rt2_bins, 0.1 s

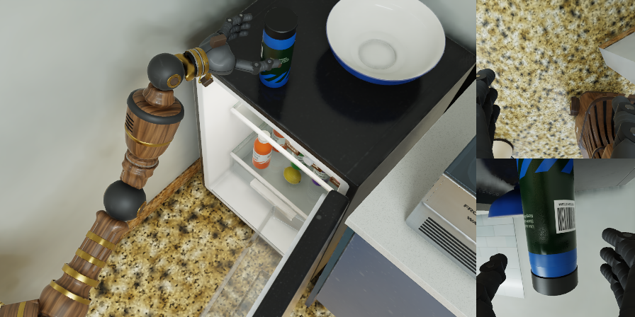R 566 -817 787, 34 -91 -22, 94 35 0, 107, tips 0 -66 146, 23 59 147, 0 59 147, -23 61 147. L 434 371 451, 0 0 -100, 0 -100 0, 126, tips 0 76 145, 23 -74 147, 0 -74 147, -23 -74 147. Camera -207 -602 1751, 45 -11 -88, -19 -98 2

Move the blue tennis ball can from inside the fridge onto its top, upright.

0 124 140 130 128 128 128 3 128 128 127 128 130 128 128 132 127 128 128 128 128 128 128 128 128 128 0 128 128 128 128 128 128 128 128 128 128 128 128
